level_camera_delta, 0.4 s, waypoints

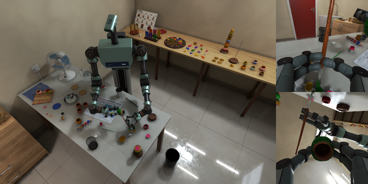R -225 1191 898, 99 1 -15, 14 27 95, 37, tips 0 -27 146, 12 27 147, -12 27 146. L -149 1263 816, -85 24 -47, -49 0 87, 0, tips 0 10 129, 12 -7 130, -12 -9 130. Base. Camera 1377, -3 72 69, 100 3 0

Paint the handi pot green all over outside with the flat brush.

R500500500500500500485t500514496i500489497m500487497 L497520502500500500499t500484487i500516489m500513492 B500500500
